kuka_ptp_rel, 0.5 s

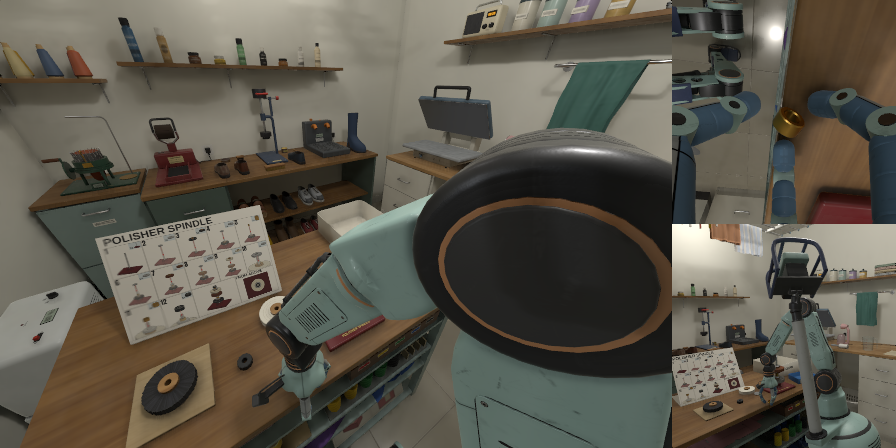R joints -19 3 135 -7 32 47, 282 103 17, 0 0 -100, 92 -38 0, 41, tips 0 -28 147, 25 14 147, -25 14 147. Torso joints 162. Base. Camera 57 163 613, 72 -44 -54, -52 -85 0

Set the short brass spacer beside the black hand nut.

PTP_REL {A1 0.13, A2 0.14, A3 0.20, A4 -0.02, A5 -0.34, A6 -0.08}
GRIP(21.5)
SET_thumb({thumb_x 0.0, thumb_y 6.1, thumb_z 0.0})
SET_index({index_x -5.1, index_y -3.0, index_z 0.1})
SET_middle({middle_x 3.4, middle_y -1.8, middle_z 0.0})
